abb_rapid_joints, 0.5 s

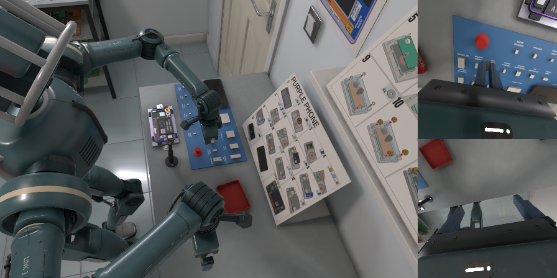R joints -13 124 21 119 -58 78 -144, 359 -320 281, 0 0 -100, 0 -100 0, 110. L joints 76 28 -90 91 -103 84 63, 476 98 55, 1 1 -100, 2 100 1, 8. Torso joints 392. Base. Camera 302 -531 1004, 16 55 -82, 97 -22 4
T_ROB_R: MoveAbsJ [-13.2,124.4,21.0,119.0,-58.0,78.4,-143.9], vmax, fine, tool0;
T_ROB_R: g_MoveTo 110.0;
T_ROB_L: MoveAbsJ [76.4,27.6,-90.2,90.8,-102.7,83.9,63.0], vmax, fine, tool0;
T_ROB_L: g_MoveTo 8.2;
Set_torso [392.3];
Set_base [0.0,0.0,0.0];

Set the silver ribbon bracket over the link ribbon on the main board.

T_ROB_R: MoveAbsJ [-13.2,124.4,20.9,119.1,-58.2,78.2,-143.8], vmax, fine, tool0;
T_ROB_L: MoveAbsJ [75.6,48.1,-92.1,115.3,-104.8,82.9,67.5], vmax, fine, tool0;
T_ROB_L: g_MoveTo 7.7;
Set_torso [393.3];
Set_base [0.1,0.0,0.0];
